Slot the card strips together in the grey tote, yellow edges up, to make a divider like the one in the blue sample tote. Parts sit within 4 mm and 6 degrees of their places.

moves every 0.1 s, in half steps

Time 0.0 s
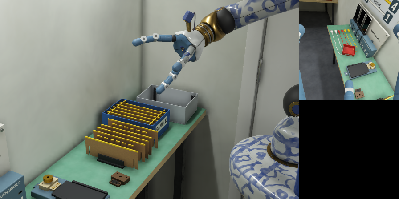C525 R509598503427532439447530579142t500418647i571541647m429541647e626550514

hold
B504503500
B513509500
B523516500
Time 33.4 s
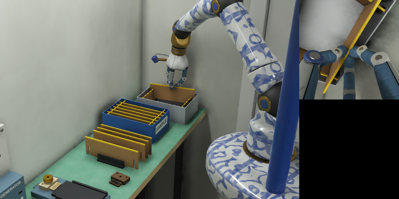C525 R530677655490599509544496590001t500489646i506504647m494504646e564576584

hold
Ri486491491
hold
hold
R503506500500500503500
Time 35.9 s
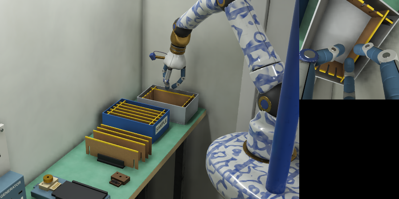C525 R524672644484598510544498590016t500484646i514508646m486509646e567570578

R449498408t500499500i499499499m500499500
R447502406t500503499i496497498m504497498
R446502408t500499502i502501502m499501502
R446502408497502500500t500501500i498499500m502499500
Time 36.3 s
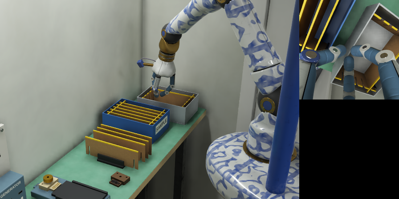C525 R513673624484598509545499590011t500486646i511506646m488507646e563564566

R447502406t500504498i493496497m506497497
R447500406t500500501i502501501m499501501
R447502406499500499500t500499501
R446502408
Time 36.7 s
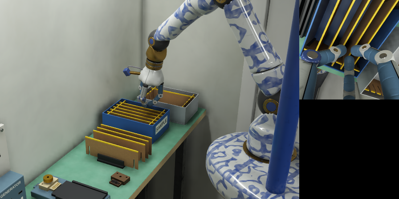C525 R501673603485598509545499589011t500486646i511506646m488507646e559562556

R446502408m498501501
R447502406
R449500408
R449500410
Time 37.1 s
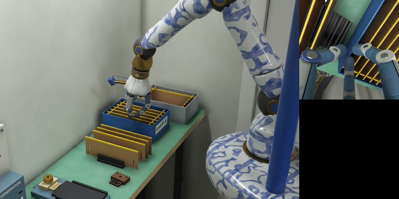C525 R490673583485598509545499589013t500486646i513507647m487508647e555561547

R458502424
R471502446
R483500468
hold
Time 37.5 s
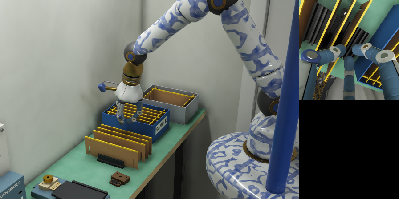C525 R484674573485598509545499589013t500486646i513507647m487507647e552562542

hold
hold
R500500500
R500502500
